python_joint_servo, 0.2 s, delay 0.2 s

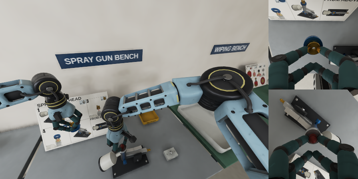R joints 114 6 -110 100 -69 70 123, 374 51 187, 0 0 -100, -80 59 0, 17, tips 19 -17 131, 19 16 131, -19 6 131, -19 -9 131. L joints 131 61 -123 114 -71 87 -29, 428 267 260, 0 0 -100, 25 -97 0, 18, tips 18 18 131, 19 -16 130, -19 -4 125, -19 5 125. Torso joints 763. Base. Camera 143 -4 634, 84 -6 -54, -7 -100 0
right.servo_j([1.984, 0.099, -1.923, 1.749, -1.197, 1.219, 2.146])
right.gripper.move(0.017)
right.move_thumb(0.019, -0.017, 0.131)
right.move_index(0.019, 0.016, 0.131)
right.move_middle(-0.019, 0.006, 0.131)
right.move_ring(-0.019, -0.009, 0.131)
left.servo_j([2.294, 1.073, -2.151, 1.982, -1.243, 1.512, -0.512])
left.gripper.move(0.018)
left.move_thumb(0.018, 0.018, 0.131)
left.move_index(0.019, -0.016, 0.130)
left.move_middle(-0.019, -0.004, 0.125)
left.move_ring(-0.019, 0.005, 0.125)
torso.move(0.763)
base.move(0.000, 0.000, 0.000)

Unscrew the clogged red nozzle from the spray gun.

right.servo_j([1.957, 0.101, -1.892, 1.762, -1.234, 1.243, 1.850])
right.gripper.move(0.000)
right.move_thumb(0.018, 0.009, 0.117)
right.move_index(0.019, -0.021, 0.108)
right.move_middle(-0.019, -0.030, 0.104)
right.move_ring(-0.019, 0.027, 0.105)
left.servo_j([2.295, 1.074, -2.150, 1.983, -1.243, 1.513, -0.511])
left.gripper.move(0.003)
left.move_thumb(0.019, -0.014, 0.114)
left.move_index(0.020, 0.029, 0.092)
left.move_middle(-0.019, 0.025, 0.102)
left.move_ring(-0.019, -0.025, 0.101)
